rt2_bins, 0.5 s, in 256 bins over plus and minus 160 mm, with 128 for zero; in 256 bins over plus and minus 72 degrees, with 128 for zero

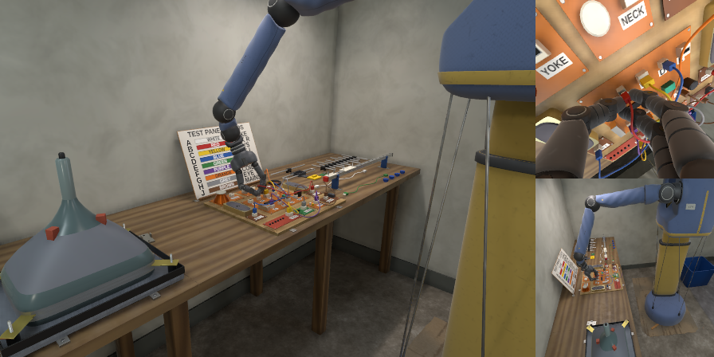R 180 -853 778, -25 35 -90, -86 35 37, 0, tips 0 -9 174, 15 15 179, -15 0 173. Base. Camera 956 209 1232, -59 -75 -29, -79 61 0

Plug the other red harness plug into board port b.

0 128 129 121 128 128 128 255 128 128 128 128 127 128 128 128 128 128 128 128
